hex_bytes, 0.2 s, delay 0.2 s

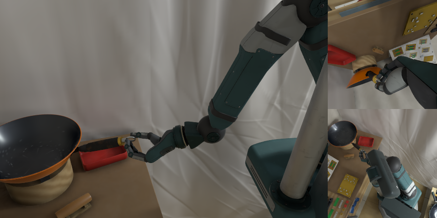R -91 466 584, -84 -4 54, -45 60 -66, 9, tips 15 35 124, 24 59 125, 6 59 125. Base. Camera 1468, 0 52 85, 100 -1 0

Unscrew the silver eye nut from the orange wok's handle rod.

8197F38067DB5D04A5E85800800800800800800800800800800800800
